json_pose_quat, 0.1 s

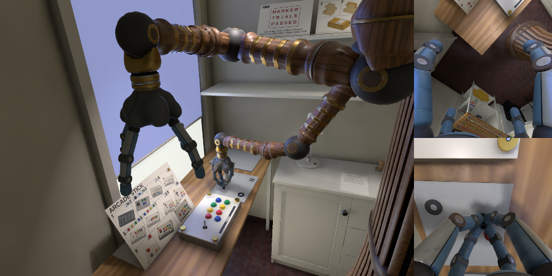R 707 -231 900, 0 0 -100, 73 -69 0, 9, tips 0 -12 179, 14 0 179, 0 16 179, -15 0 179. L 526 487 1449, 0 0 -100, 0 -100 0, 195, tips 0 110 179, 110 0 179, 0 -110 179, -110 0 179. Base. Camera 173 873 1722, 45 -80 -39, -88 -46 -7
{"right": {"position": [0.707, -0.231, 0.900], "rotation": [0.001, -0.918, -0.396, -0.002], "gripper": 0.009, "thumb": [0.000, -0.012, 0.179], "index": [0.014, 0.000, 0.179], "middle": [0.000, 0.016, 0.179], "ring": [-0.015, 0.000, 0.179]}, "left": {"position": [0.526, 0.487, 1.449], "rotation": [0.000, -1.000, 0.000, 0.001], "gripper": 0.195, "thumb": [0.000, 0.110, 0.179], "index": [0.110, 0.000, 0.179], "middle": [0.000, -0.110, 0.179], "ring": [-0.110, 0.000, 0.179]}, "base": [0.000, 0.000, 0.000]}

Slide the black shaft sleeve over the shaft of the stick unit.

{"right": {"position": [0.707, -0.230, 0.900], "gripper": 0.000, "thumb": [0.000, -0.003, 0.174], "index": [0.002, 0.000, 0.172], "middle": [0.000, 0.003, 0.172], "ring": [-0.003, 0.000, 0.172]}, "left": {"position": [0.526, 0.487, 1.450], "rotation": [0.001, -1.000, 0.000, 0.000]}}
